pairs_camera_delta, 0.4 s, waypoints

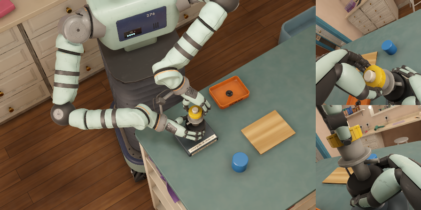R 136 70 1679, 81 -19 55, 49 72 -49, 63, tips 13 4 104, 17 78 105, 4 80 105. L 127 20 1597, 7 53 85, -96 -19 20, 41, tips 12 -13 104, 18 -68 105, 4 -65 105. Camera 1565, -7 -52 -85

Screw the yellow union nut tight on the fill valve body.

R: position x=+0 y=-1 z=+0 rotation rx=+0.2 ry=-0.1 rz=+0.0 grip=-15 thumb thumb_x=+6 thumb_y=+50 thumb_z=-15 index index_x=-1 index_y=-38 index_z=-6 middle middle_x=+0 middle_y=-23 middle_z=-3 | L: position x=+1 y=-1 z=+0 grip=-16 thumb thumb_x=+2 thumb_y=-17 thumb_z=-3 index index_x=+0 index_y=+9 index_z=-1 middle middle_x=+0 middle_y=+8 middle_z=-1
